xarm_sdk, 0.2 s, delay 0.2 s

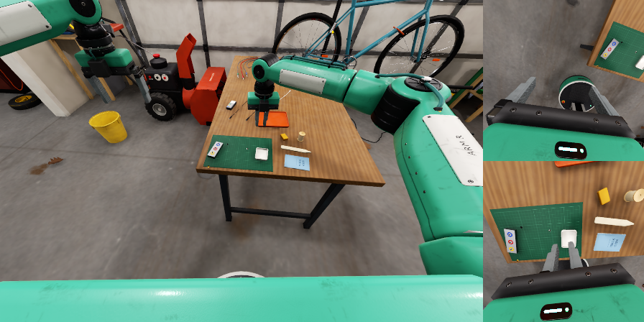R 710 -86 149, -1 0 -100, 0 -100 0, 20. L 609 332 314, 0 0 -100, 0 -100 0, 110. Camera 134 0 572, 66 -1 -75, -1 -100 0
right.set_servo_cartesian([710.0, -85.8, 148.6, 179.8, 0.4, -0.1])
right.set_gripper_position(156)
left.set_servo_cartesian([609.1, 332.5, 313.6, 179.9, 0.1, 0.0])
left.set_gripper_position(850)

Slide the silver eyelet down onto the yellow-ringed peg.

right.set_servo_cartesian([719.0, -40.6, 69.8, 179.9, 0.2, -0.1])
left.set_servo_cartesian([609.1, 332.7, 313.4, 180.0, 0.1, 0.0])
